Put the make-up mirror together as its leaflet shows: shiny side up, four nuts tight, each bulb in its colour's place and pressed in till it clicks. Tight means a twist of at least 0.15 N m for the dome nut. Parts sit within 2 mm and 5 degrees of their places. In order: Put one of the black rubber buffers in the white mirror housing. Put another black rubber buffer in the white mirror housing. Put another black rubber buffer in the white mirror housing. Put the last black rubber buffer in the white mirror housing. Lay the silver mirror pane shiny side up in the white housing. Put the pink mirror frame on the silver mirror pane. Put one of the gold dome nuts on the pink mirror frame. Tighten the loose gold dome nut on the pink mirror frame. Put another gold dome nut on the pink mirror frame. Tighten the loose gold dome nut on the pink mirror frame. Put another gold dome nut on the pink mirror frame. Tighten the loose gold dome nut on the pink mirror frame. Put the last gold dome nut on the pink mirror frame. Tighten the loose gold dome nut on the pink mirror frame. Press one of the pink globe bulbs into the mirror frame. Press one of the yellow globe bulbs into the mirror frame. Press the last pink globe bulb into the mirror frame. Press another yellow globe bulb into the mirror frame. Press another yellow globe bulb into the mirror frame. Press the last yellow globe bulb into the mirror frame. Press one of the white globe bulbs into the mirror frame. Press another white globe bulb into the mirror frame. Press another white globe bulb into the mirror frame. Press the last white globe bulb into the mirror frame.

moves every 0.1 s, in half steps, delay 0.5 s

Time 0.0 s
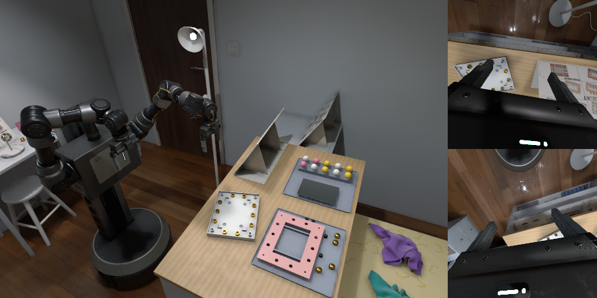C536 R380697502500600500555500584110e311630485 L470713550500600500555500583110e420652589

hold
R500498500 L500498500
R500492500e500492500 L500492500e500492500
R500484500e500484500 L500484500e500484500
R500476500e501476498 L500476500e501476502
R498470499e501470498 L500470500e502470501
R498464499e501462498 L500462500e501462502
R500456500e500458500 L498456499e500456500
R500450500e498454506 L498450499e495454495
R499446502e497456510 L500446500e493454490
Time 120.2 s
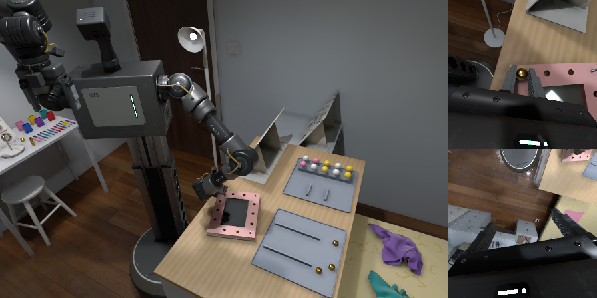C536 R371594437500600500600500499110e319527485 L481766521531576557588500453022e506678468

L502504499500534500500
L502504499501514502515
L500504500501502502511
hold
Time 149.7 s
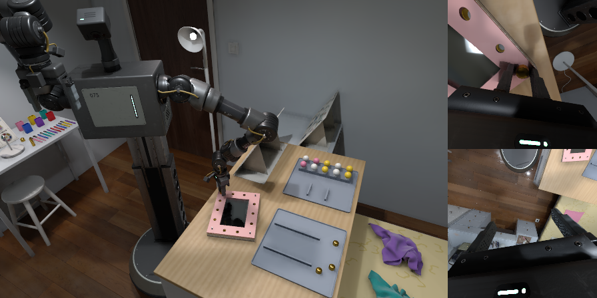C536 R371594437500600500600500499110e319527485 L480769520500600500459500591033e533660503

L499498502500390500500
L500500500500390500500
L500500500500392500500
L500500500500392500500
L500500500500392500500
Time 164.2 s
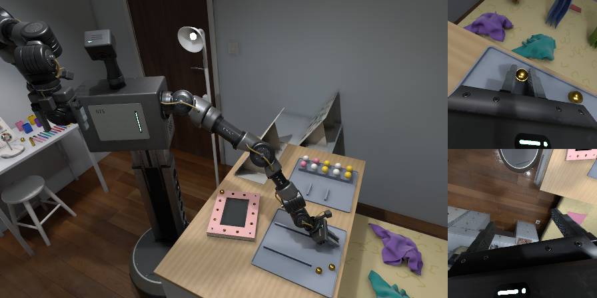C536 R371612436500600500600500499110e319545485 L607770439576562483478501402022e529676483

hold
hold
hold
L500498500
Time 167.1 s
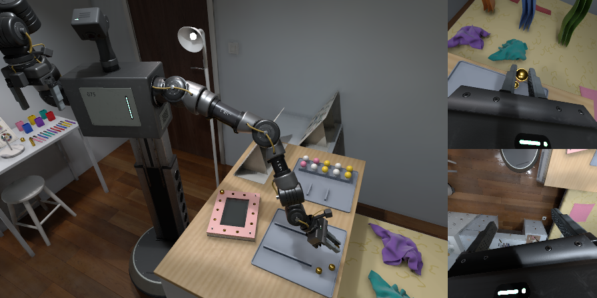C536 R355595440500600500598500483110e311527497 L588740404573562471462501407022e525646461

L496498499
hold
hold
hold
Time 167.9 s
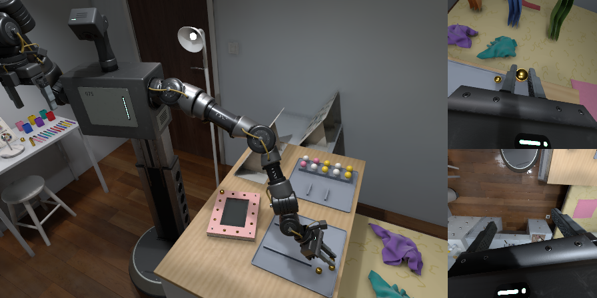C536 R352594441500600500598500479110e311527499 L584740398572562468459501409022e524646459

L413510542499462516500
L401514547501456517500
L399514548502456515500
L396514550502454513500
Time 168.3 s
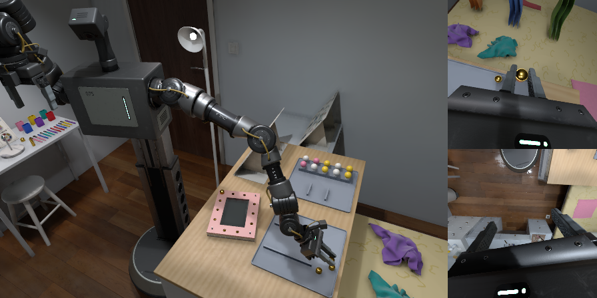C536 R353594441500600500598500479110e311527498 L581741399571564472463500407022e525645459

L398514550502452513500
L396514550503450511500e459536461
L396512550504452509500e456530456
L407510542505458505500e456516450
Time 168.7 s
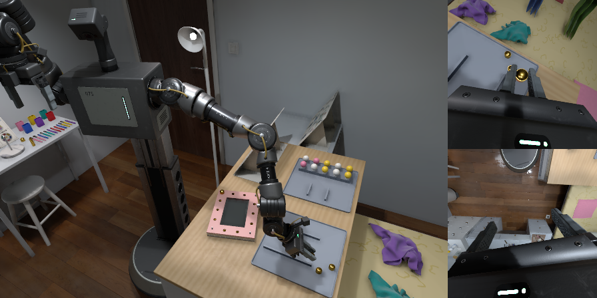C536 R352594441500600500598500479110e311527499 L563743408569572490489496401022e523646457

L419510537505462504500e456494442
L424508534503464503500e456480435
L414508540504458501500e450482436
L403508547506454500500e444492440
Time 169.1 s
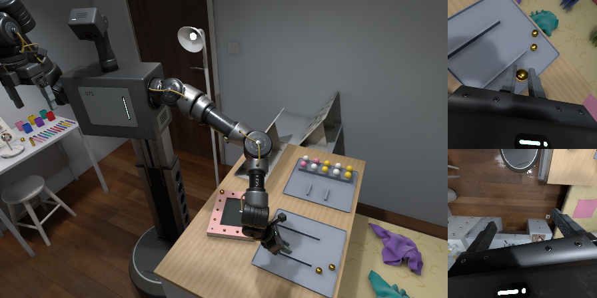C536 R352594441500600500598500479110e311527499 L542746418562578512522497403022e516652451

L395508549509452498500e440500448
L395508549511450497500e438506453
L395508549511452497500e443508461
L393508548512452495500e441510465
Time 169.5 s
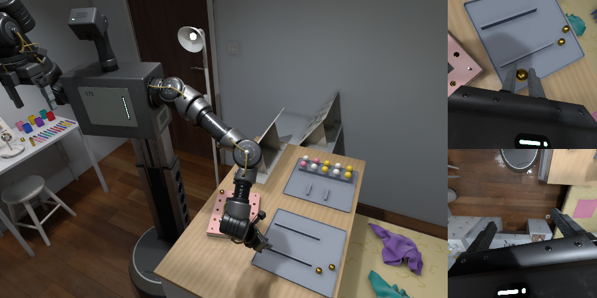C536 R352594441500600500598500479110e311527499 L527748425555579527545500410022e510651442

L393508548512452493500e439510466
L393508546513452491500e440512470
L396506543513456489500e441514475
L405506542515460490500e450522486
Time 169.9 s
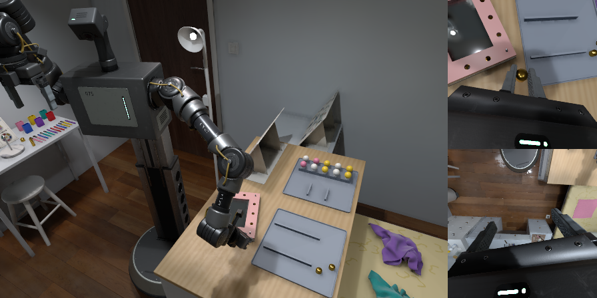C536 R352594441500600500598500479110e311527499 L504751436541576550574503433022e495651429

L424506534513468491500e460520493
L445504524510478495500e472512496
L472502511505488497500e486504498
L491500504e496500499
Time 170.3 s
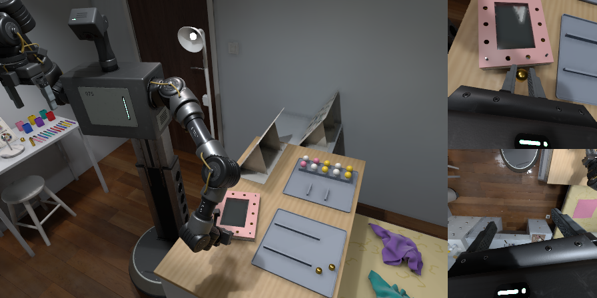C536 R352594441500600500598500479110e311527498 L482752446526569567592503461022e483653423

hold
hold
L503508518
L506516537
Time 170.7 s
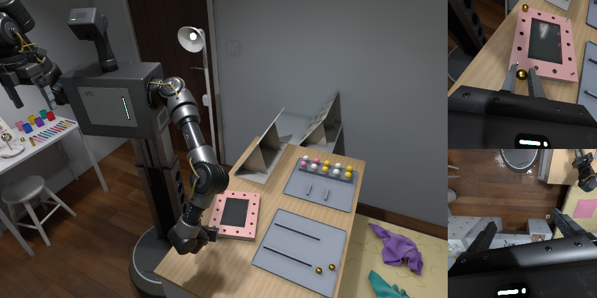C536 R352594441500600500598500479110e311527498 L468753452516563576598500479022e477656422

L511526555
L513534558
L509538542
L503538520
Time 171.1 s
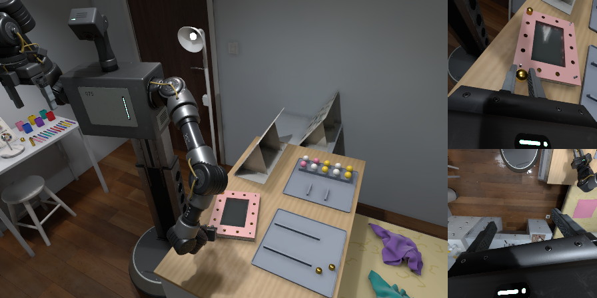C536 R352594441500600500598500479110e311527498 L467753452515562577598500481022e477656422

L499524504
L498512499
L501506498
L502508501
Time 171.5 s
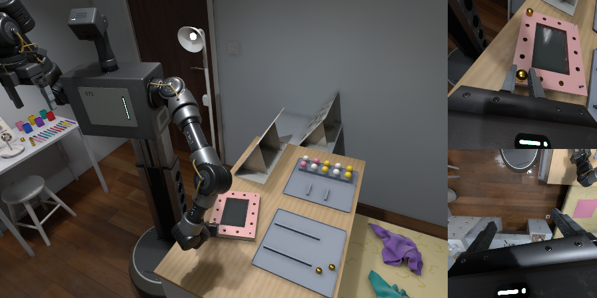C536 R352594441500600500598500479110e311527498 L469758462515562577598500481022e481661426

L500512500
L500512500
L500508500
L500504500
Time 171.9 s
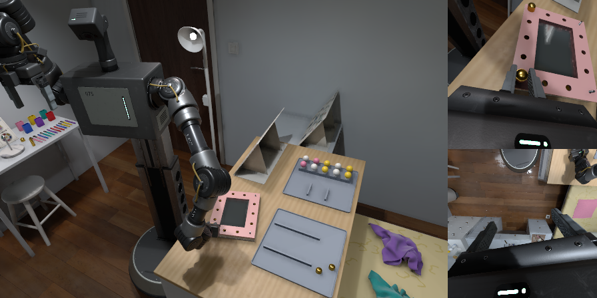C536 R352594441500600500598500479110e311527498 L469764464515562577598500481022e479665427

hold
hold
L502504501498520501500
L504504499498542501500
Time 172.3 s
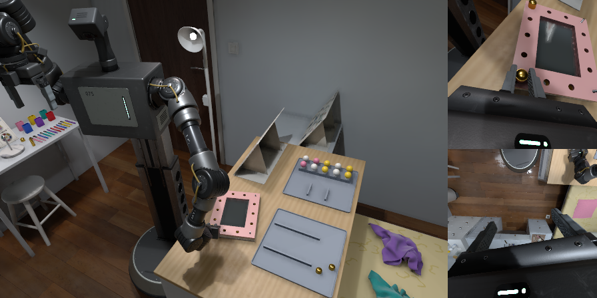C536 R352594441500600500598500479110e311527498 L470766464515562577598500481022e477666428

L504504499500552500500e439504481
L504504499500550500500
L505504497500552500500
L505504497499552502500
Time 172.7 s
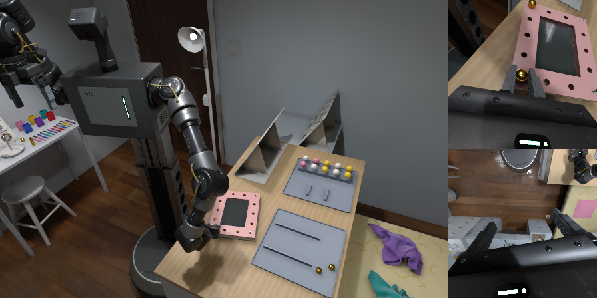C536 R352594441500600500598500479110e311527498 L470766464515562577598500481022e477666428

L505504497499550502500
L503504497500552500500
L503504497500552500500
L503504497499552502500e443514504
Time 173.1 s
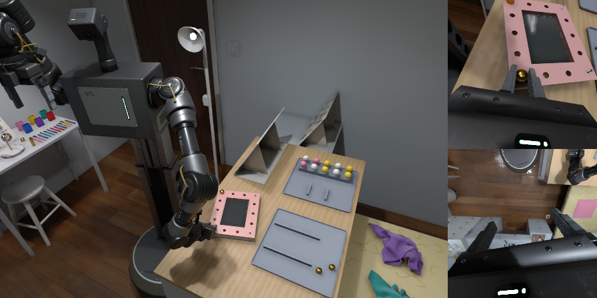C536 R352594441500600500598500479110e311527499 L470766464542562566585500447022e464668424

L503504497499550502500
L503504497499552502500
L503504497500552500500
L501504496500548500500
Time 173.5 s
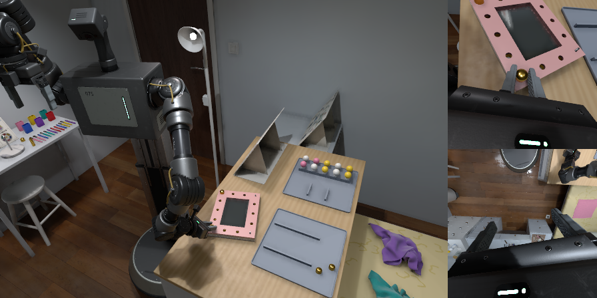C536 R352594441500600500598500479110e311527499 L471766463564562546559500419022e453671424

L501504498499530502500
L501504498501512502515
L500504500502502501511
hold
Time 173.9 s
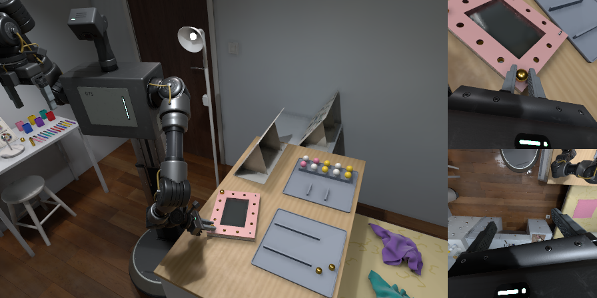C536 R352594441500600500598500479110e311527498 L471766463575562523530500405022e444673425

hold
hold
L500498500
hold
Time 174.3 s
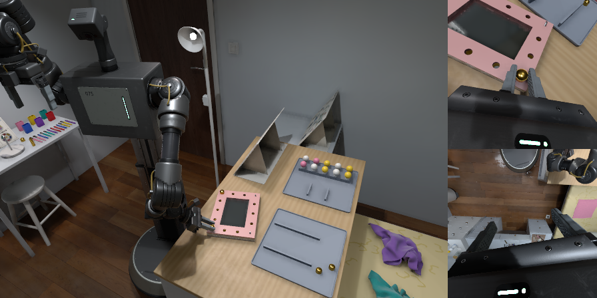C536 R352594441500600500598500479110e311527498 L471766462578562506508500400022e438676428

hold
hold
hold
hold
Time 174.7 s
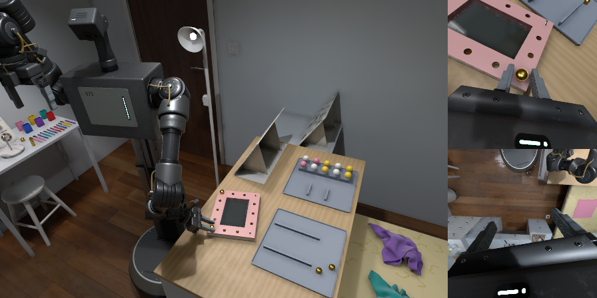C536 R352594441500600500598500479110e311527498 L471767462578562506508500400033e438676428

L502498501
hold
L502500501
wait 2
L499502504497480512500
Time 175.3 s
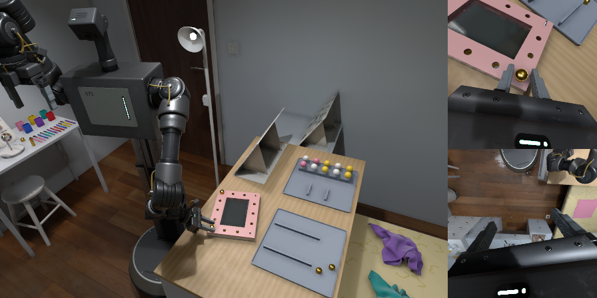C536 R352594441500600500598500479110e311527498 L472766462578562506508500400033e438676428

L497504503496460522500
L496504501494452527500
L496504501492452527500e619458484
L497504503490450526500
L498502501487450525500e634470518
L494502500483452524500
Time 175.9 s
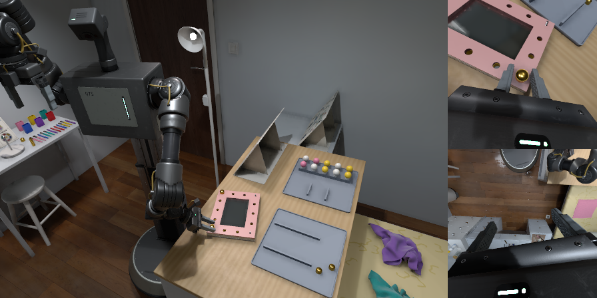C536 R352594441500600500598500479110e311527498 L472766463574566512517499401033e446672425

L496502501483452524500e625476542
L495502496481452522500e618480552
L499502498480452519500
L497502497477452516500
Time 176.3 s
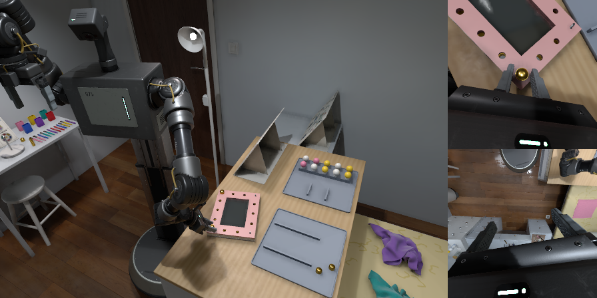C536 R352594441500600500598500479110e311527499 L471767463556578529546500411033e464666423

L497502497475452516500
L497502497475452514500
L500502500476452512500
L499502502474452509500
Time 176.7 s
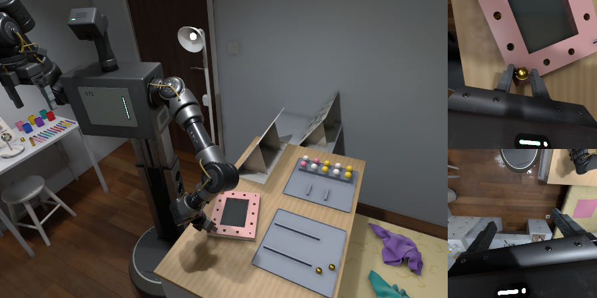C536 R352594441500600500598500479110e311527498 L470768463531589534573500432033e489661431

L499502502471452506500
L499502502472452504500
L499502502474456503500e527498537
L499500502483472501500
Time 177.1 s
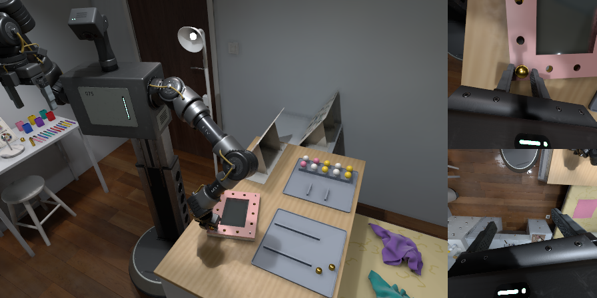C536 R352594441500600500598500479110e310527498 L469768462509597523594500466033e509656444

L499500502494488500500
L500500500
hold
hold
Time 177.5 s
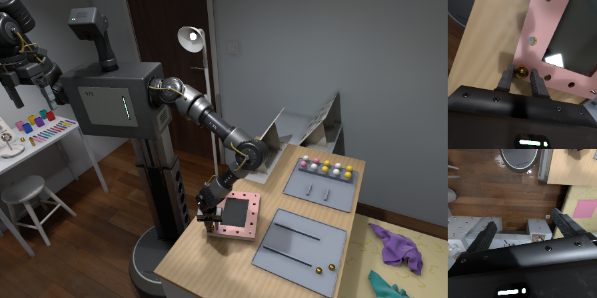C536 R352594441500600500598500479110e311527498 L469769462500600505600500500033e517655453

hold
L498500501
hold
hold
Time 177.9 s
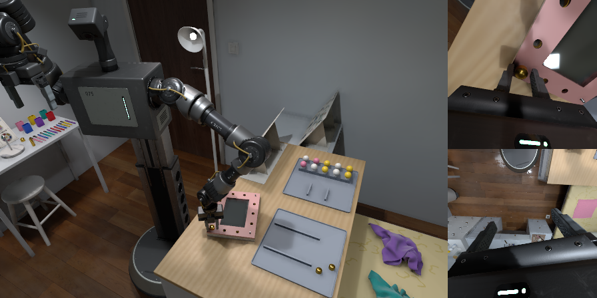C536 R352594441500600500598500479110e311527498 L469769462500600500600500509033e518655454

hold
hold
L498500499500494500500
L498500499500462500500
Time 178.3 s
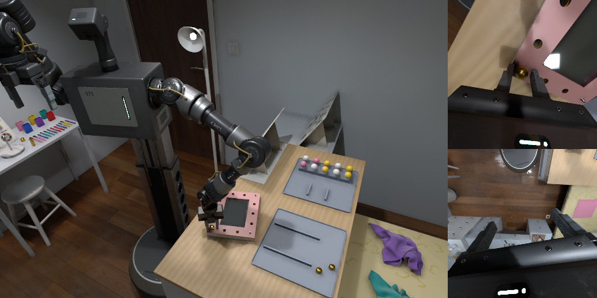C536 R352594441500600500598500479110e311527498 L469769462500600500600500509033e518655454

L500500500500432500500
L502500501500438500500
L500500500500462500500
L500500500500476500500
L500500500500480500500
